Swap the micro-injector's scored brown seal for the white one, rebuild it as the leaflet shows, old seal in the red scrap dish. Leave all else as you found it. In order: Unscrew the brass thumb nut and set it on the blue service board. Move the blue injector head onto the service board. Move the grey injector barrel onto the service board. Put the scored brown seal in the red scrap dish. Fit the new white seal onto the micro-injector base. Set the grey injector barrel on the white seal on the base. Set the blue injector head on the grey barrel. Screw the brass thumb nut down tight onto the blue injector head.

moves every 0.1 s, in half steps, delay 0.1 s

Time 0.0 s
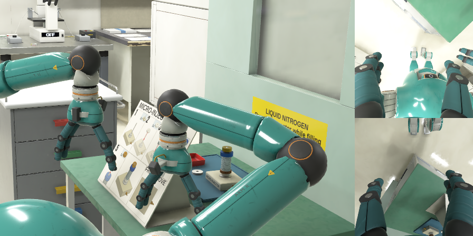C515 R501631542500600499411501546126t500425646i512574647m488574647e561587501 L450614568500600499589499454126t500575645i512426647m488426647e382579588

hold
R500496500 L500496500
R500486500e504508513 L499486498e511506514
R499472498e506506522 L499472498e519502520
R500460500502500499500e503494521 L500460500502500499500e519490515
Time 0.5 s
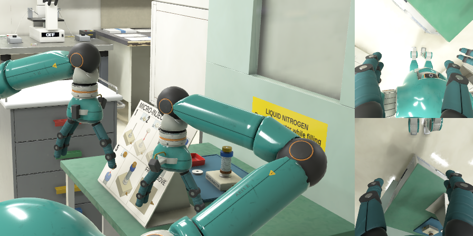C515 R501628542500600500411501545126t500425646i512574647m488574647e562588503 L450610568501600499589499454126t500575645i512426647m488426647e384580591

R499448498e499482516 L499450498e519480511
R499442498e495474513 L498442496e518472505
R500452500e496470506 L499452498e510470502
R500456500e496468502 L500456500e506468499
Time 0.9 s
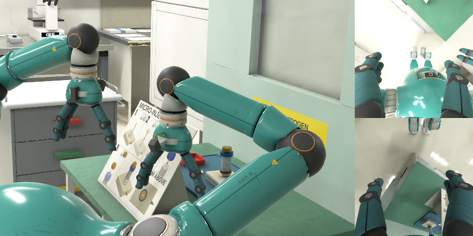C515 R500617542501600500411501545126t500425646i512574647m488574647e561583505 L450599568501600500589499454126t500575645i512426647m488426647e387574592

R499458498502500499500e495466498 L500460500502500499500e503466496
R499458498e495466498 L499458498e503466496
R499458498e494464496 L498456496e502462495
R499454498e492458493 L499452498e500458491
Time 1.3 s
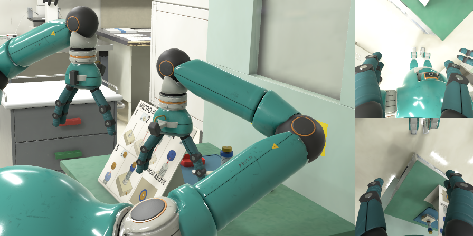C515 R500607542501600501411501545126t500425646i512574647m488574647e560575505 L450589567502600501589499454126t500575645i512426647m488426647e388566591

R499454498e490458489 L500454500e498458487
R500462500e491466491 L500462500e497464488
R500462500e490468489 L499462498e497464486
R500458500e486462485 L500458500e493458481
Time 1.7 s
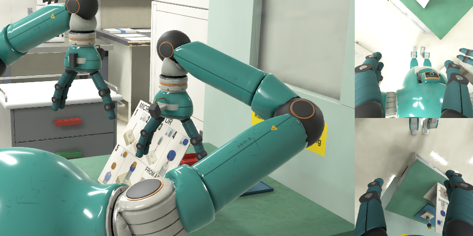C515 R500598541501600501411500545126t500425646i512574647m488574647e558567503 L450580567502600501589499454126t500575645i512426647m488426647e387558588

R501466502e486470485 L502468504e492464479
R504482503498500501500e488482484 L503484505498500501500e493476481
R503498507496500502500e491502495 L503498507496500502500e497492490
R503506505e497512504 L503506507496500502500
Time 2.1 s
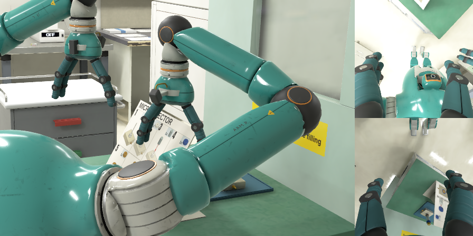C515 R500593542501600500411500545126t500425646i512574647m488574647e555563500 L450575568501600500589499454126t500575645i512426647m488426647e386552584

R502508504
hold
L498492496
E500519
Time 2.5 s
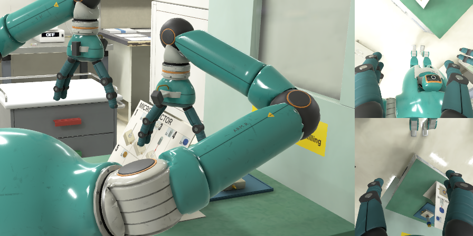C515 R501594542500600500411500545126t500425646i512574647m488574647e555564501 L450576568501600499589499454126t500575645i512426647m488426647e386553585

hold
hold
hold
hold
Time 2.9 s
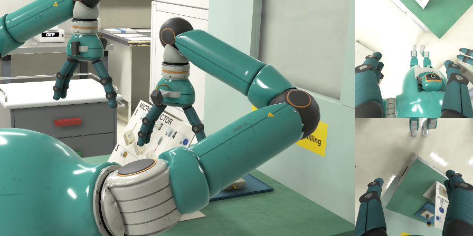C515 R501594542500600499411501545126t500425646i512574647m488574647e555564501 L450576569501600499589499454126t500575645i512426647m488426647e386553585

hold
hold
B500501499
B500502496
B499505491
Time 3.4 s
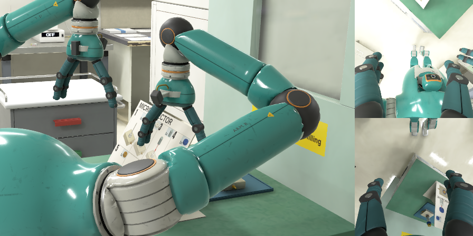C515 R501594542500600500411500546126t500425646i512574647m488574647e555564500 L450576569501600499589499454126t500575645i512426647m488426647e386553585

B499508487
B498510482
B498512478
B498515474
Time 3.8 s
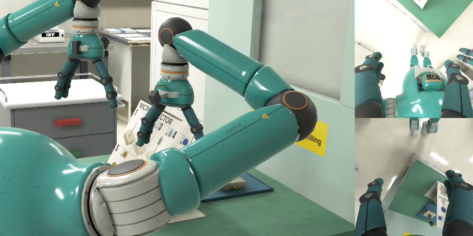C515 R500594540500600500414500551126t500425646i512574647m488574647e552564495 L451576569500600499586499448126t500575645i512426647m488426647e388553589

B498518470
B497520466
B497522462
B497524458
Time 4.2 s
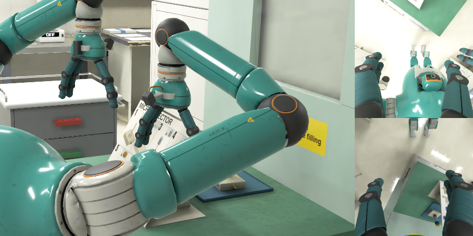C515 R498594536500600500420500560126t500425646i512574647m488574647e546564487 L452576570500600499580499440126t500575645i512426647m488426647e391553596

B497526455
B497528451
B496529448
B496531445
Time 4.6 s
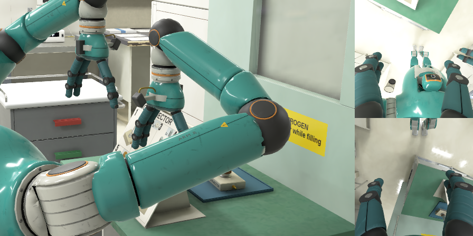C515 R495594531500600500428500570126t500425646i512574647m488574647e535564475 L454576571500600499571499430126t500575645i512426647m488426647e398553605

B496533443
B496535440
B496536438
B496537435
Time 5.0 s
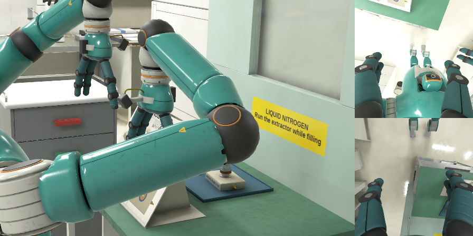C515 R489594525500600500444500583126t500425646i512574647m488574647e519564463 L457576572500600499556499417126t500575645i512426647m488426647e408553616

B496538433
B496539433
B496539432
B496540430
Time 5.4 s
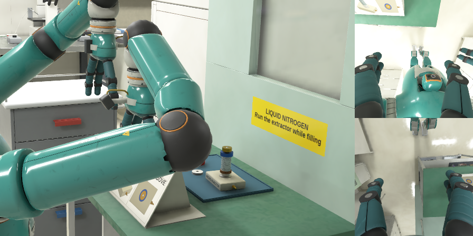C515 R482594519500600500462500592126t500425646i512574647m488574647e499564453 L461576572500600499538499407126t500575645i512426647m488426647e421553625

B496540429
B496541429
B496541429
B496541428
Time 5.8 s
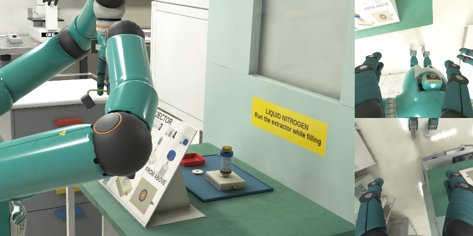C515 R475594516500600500480500598126t500425646i512574647m488574647e476564447 L464576571500600499520499402126t500575645i512426647m488426647e436553632

B496541429
B496540430
B496540430
B496539431
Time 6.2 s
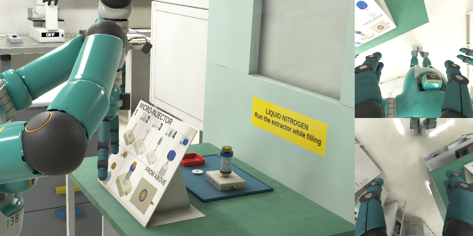C515 R465594513500600500504500600126t500425646i512574647m488574647e453564446 L467576570499600499496499400126t500575645i512426647m488426647e453553635

R500500500 B496539433
B496537435
B496536437
B496535440
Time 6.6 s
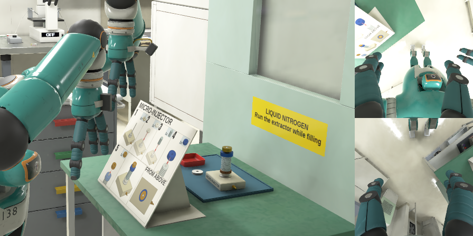C515 R457594513500600500523500597126t500425646i512574647m488574647e432564449 L470576569499600499477499403126t500575645i512426647m488426647e469553635

B496534441
B496532444
B496530447
B496529450
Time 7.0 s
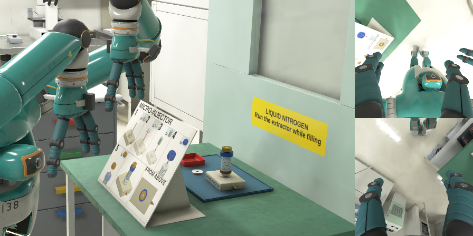C515 R450594515500600500538500592126t500425646i512574647m488574647e414564456 L472576567499600499461499408126t500575645i512426647m488426647e482553632

B497527454
B497525457
B497522460
B497520464
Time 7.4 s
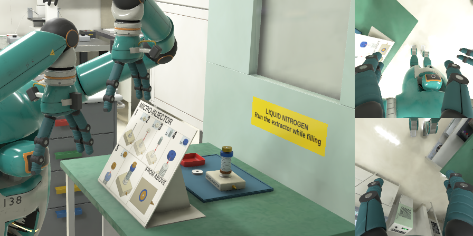C515 R445594516500600500550501587126t500425646i512574647m488574647e401564463 L473576565499600499450499414126t500575645i512426647m488426647e492553629

B498518468
B498516472
B498514476
B498511481
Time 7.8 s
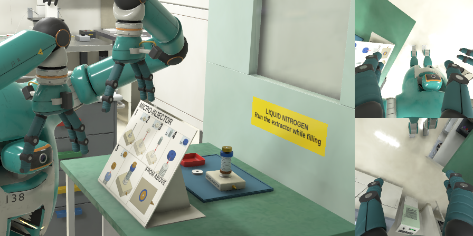C515 R442594518500600500557500582126t500425646i512574647m488574647e393564468 L474576564499600500443499418126t500575645i512426647m488426647e498553626

B499508485
B499506489
B499504494
hold
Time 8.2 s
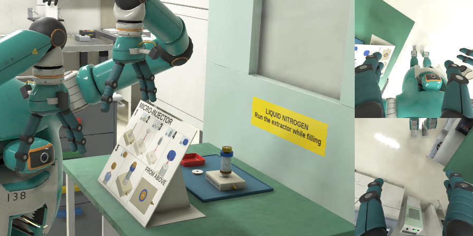C515 R441594518500600500559501581126t500425646i512574647m488574647e390564471 L474576564499600500441499420126t500575645i512426647m488426647e500553625

hold
hold
hold
hold
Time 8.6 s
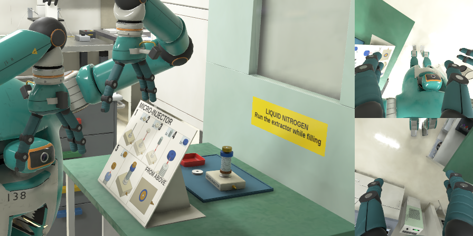C515 R440594518500600500559500581126t500425646i512574647m488574647e391564471 L474576564499600500441499420126t500575645i512426647m488426647e500553625

hold
E504500
E523500
E554500
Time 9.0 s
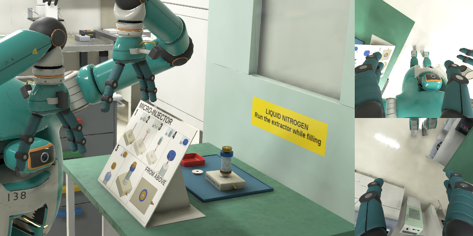C515 R440594518500600500559500581126t500425646i512574647m488574647e391564471 L474576564499600500441499420126t500575645i512426647m488426647e500553625

E588500
E614500
E624500
E616500
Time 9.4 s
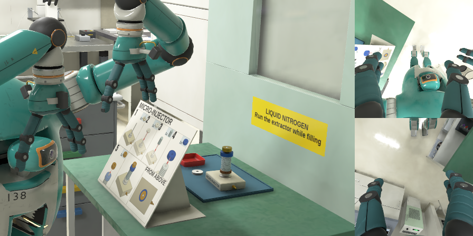C515 R440594518500600500559501581126t500425646i512574647m488574647e391564471 L474576564499600500441499420126t500575645i512426647m488426647e500553625

E591500
E555500
hold
hold
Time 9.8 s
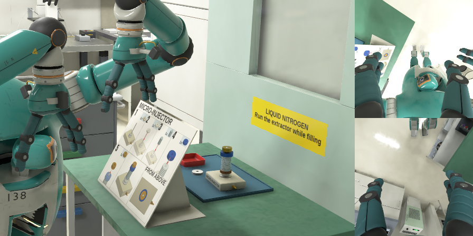C515 R440594518500600500559501581126t500425646i512574647m488574647e391564471 L474576564499600499441499420126t500575645i512426647m488426647e500553625

hold
hold
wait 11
L509498518500502498500t500495500i500505500m500505500e500494524
L522496540500506498500t500488500i500512500m500512500e498484552
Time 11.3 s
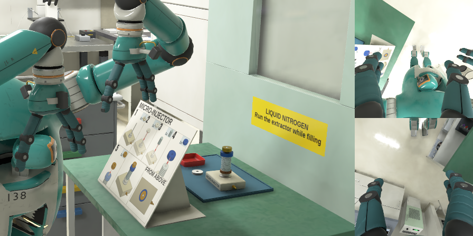C515 R440594518500600500559500581126t500425646i512574647m488574647e391564471 L475576565500600500440500420126t500574646i512427647m488427647e500552626

L534494564500510498500t500488500i500512500m500512500e495480584
L546496582500512500500t500490500i500511500m500511500e487478605
L550498593500512500500t500493500i500511500m500511500e479482618
L552504595502512500500t500494500i500511500m500511500e476492614
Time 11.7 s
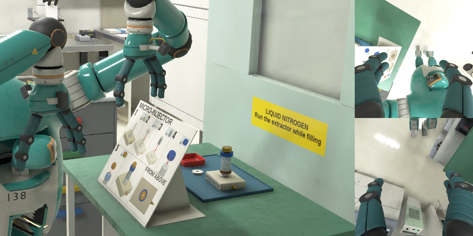C515 R440594518500600500559500581126t500425646i512574647m488574647e391564471 L483575579500600499435500424104t500562646i512440647m488440647e498549648

L552506595500514500500t500494500i500511500m500511500e475506603
L554512596502514500500t500494499i500511499m500511499
L554510596500512500500t500493500i500511495m500511495
L554516596502512500500t500492499i500512490m500512490
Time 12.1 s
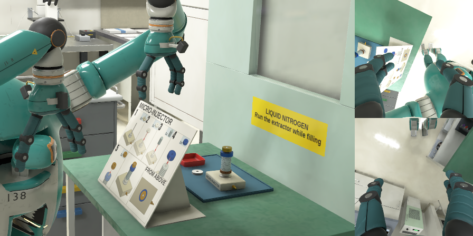C515 R440593518500600500559500581126t500425646i512574647m488574647e390564471 L494577599500600500428500431084t500554646i512453646m488453646e493553669

L552518595502514500500t500492500i500513485m500513485
L550520593502514500500t500491496i500511488m500511488
L550522593500512500500t500491492i500504493m500504493
L552524593500512500500t500491489i500503497m500503497
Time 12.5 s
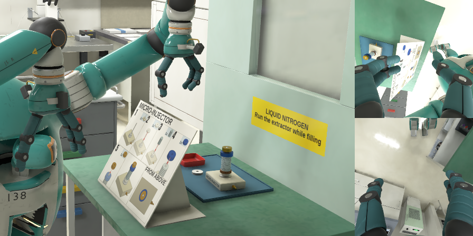C515 R440594518500600500559500581126t500425646i512574647m488574647e391564471 L505581620500600500421500438058t500544644i512469632m488469632e485558685

L552528591500514500500t500488487i500502499m500502499
L550530591502514500500t500490493i500501500m500501500
L550532591502514498500t500494502i500505499m500505499
L550534591500514498500t500505504i500501500m500501500
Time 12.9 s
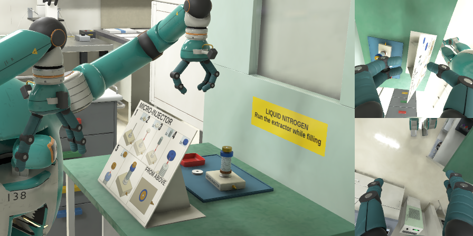C515 R440594518500600500559500581126t500425646i512574647m488574647e391564471 L516587640499600500416499446043t500531631i512471631m488471631e477563695

L549538589500514500500t500501498i500501500m500501500
L547542586500512500500t500499495
L547546586500512498500t500496495
L547548585500514498500t500498498i500502499m500502499
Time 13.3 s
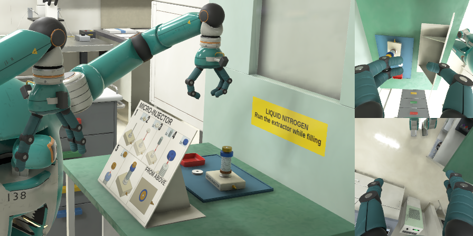C515 R440594518500600500559500581126t500425646i512574647m488574647e391564471 L527596659499600499411499455042t500532631i512472630m488472630e470565701

L546552582502514500500t500492496i500507498m500507498e488510510
L544556578502514500500t500499499i500499500m500499500
L543564574500514498500i500498501m500498501
L539572571500514498500
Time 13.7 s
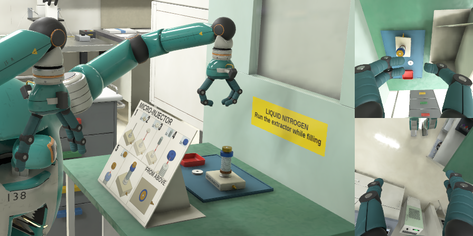C515 R440594518500600500559500581126t500425646i512574647m488574647e391564471 L537607677499600500407499464035t500527628i512475630m488475630e469566702

L533578558500512498500t500501501
L526578543500512498500
L514564525500510498500
L506546511
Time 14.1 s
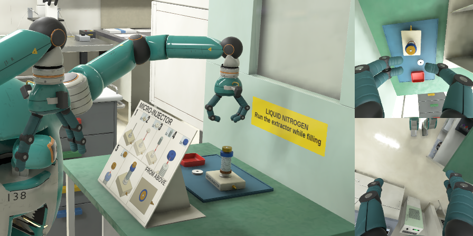C515 R440594518500600500559500581126t500425646i512574647m488574647e391564471 L543625689500600500404500474039t500529629i512472631m488472631e470566701

L502524502500502500500
hold
hold
hold
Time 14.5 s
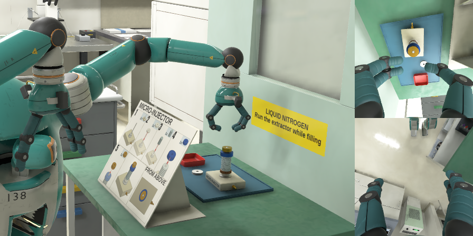C515 R440594518500600500559500581126t500425646i512574647m488574647e391564471 L544628689500600500403500474039t500529629i512472631m488472631e470566701

L502514498
L505530495
L505546493
L506552491
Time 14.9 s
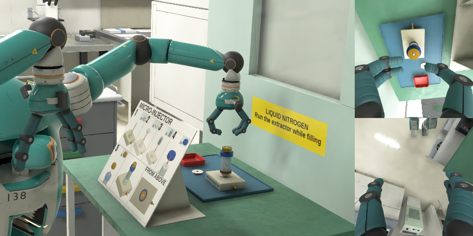C515 R440594518500600500559501581126t500425646i512574647m488574647e391564471 L544636688500600500403500474039t500529629i512472631m488472631e471567701

L505552495
L502544498500500498500
L500532500
L500520500
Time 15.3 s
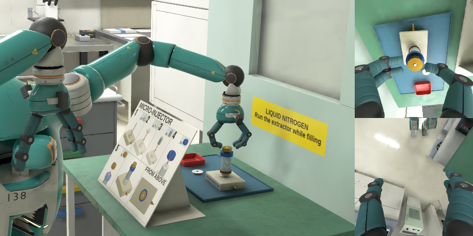C515 R440594518500600500559501581126t500425646i512574647m488574647e391564471 L545644687500600500403500474039t500529629i512472631m488472631e473567700

L500510500
hold
hold
Lt500495500i500504500m500504500
Lt500494500i500505500m500505500
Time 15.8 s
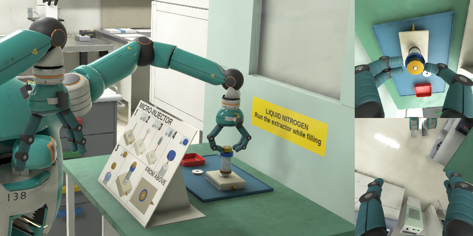C515 R440594518500600500559501581126t500425646i512574647m488574647e391564471 L545645687500600500403500474036t500527629i512474631m488474631e473567699

Li500505500m500505500
Lt500501500i500505500m500505500
Li500505500m500505500
Li500505500m500505500
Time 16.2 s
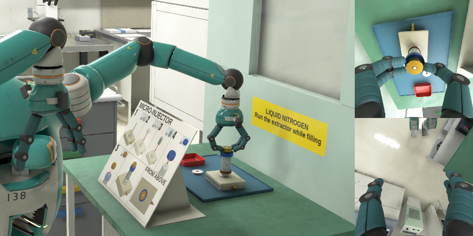C515 R440594518500600500559500581126t500425646i512574647m488574647e391564471 L545645687500600500403500474030t500527630i512480631m488480631e473567700

Lt500501500i500505500m500505500
Li500505500m500505500
Li500505500m500505500
Li500505500m500505500
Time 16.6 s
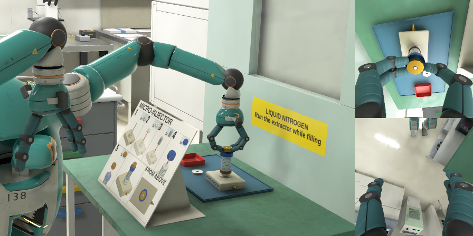C515 R440594518500600500559501581126t500425646i512574647m488574647e391564471 L545645687500600500403500474026t500528630i512485631m488485631e473567699

Lt500496499i500501499m500501499
Lt500492498i500502498m500502498
Lt500489496i500504497m500504497
Li500506497m500506497
Lt500490497i500508497m500508497
